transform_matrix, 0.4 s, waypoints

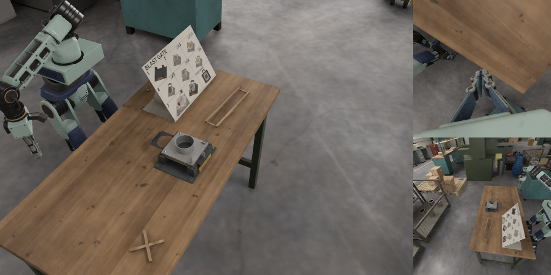R 310 -494 167, 1 -1 -100, 75 -66 1, 2. Base. Camera 1286 -972 1140, -32 62 -72, 89 46 -1
matrix: 0.663 0.749 0.010 0.310 0.749 -0.663 -0.005 -0.494 0.002 0.011 -1.000 0.167; gripper: 0.002
base: 0.000 0.000 0.000

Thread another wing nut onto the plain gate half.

matrix: 0.663 0.748 0.010 0.311 0.749 -0.663 -0.007 -0.494 0.001 0.012 -1.000 0.167; gripper: 0.000
base: 0.001 -0.042 -0.005
